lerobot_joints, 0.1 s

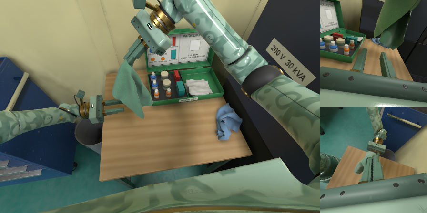R joints 62 19 -42 92 122 -105 -29, 469 4 411, -9 73 -67, 87 39 31, 2. L joints 66 27 -121 52 5 80 16, 479 82 173, 2 -100 -6, -100 -2 0, 32. Torso joints 442. Base. Head -11 56. Camera 105 -14 687, 55 -11 -83, -20 -98 0
{"right_j1.pos": 62.0, "right_j2.pos": 18.9, "right_j3.pos": -41.5, "right_j4.pos": 92.4, "right_j5.pos": 122.1, "right_j6.pos": -105.4, "right_j7.pos": -29.2, "right_grip.pos": 2, "left_j1.pos": 66.4, "left_j2.pos": 26.7, "left_j3.pos": -120.9, "left_j4.pos": 52.0, "left_j5.pos": 4.8, "left_j6.pos": 79.8, "left_j7.pos": 15.8, "left_grip.pos": 29, "t1.pos": 442.2, "forward.pos": 0.0, "left.pos": 0.0, "turn_left.pos": 0.0, "pan.pos": -11.4, "tilt.pos": 56.2}

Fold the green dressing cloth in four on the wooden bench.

{"right_j1.pos": 62.0, "right_j2.pos": 18.9, "right_j3.pos": -41.5, "right_j4.pos": 92.4, "right_j5.pos": 122.0, "right_j6.pos": -105.4, "right_j7.pos": -29.2, "right_grip.pos": 4, "left_j1.pos": 63.7, "left_j2.pos": 23.8, "left_j3.pos": -119.0, "left_j4.pos": 46.8, "left_j5.pos": 2.8, "left_j6.pos": 84.6, "left_j7.pos": 14.8, "left_grip.pos": 29, "t1.pos": 442.7, "forward.pos": 0.0, "left.pos": 0.0, "turn_left.pos": 0.0, "pan.pos": -11.3, "tilt.pos": 56.2}
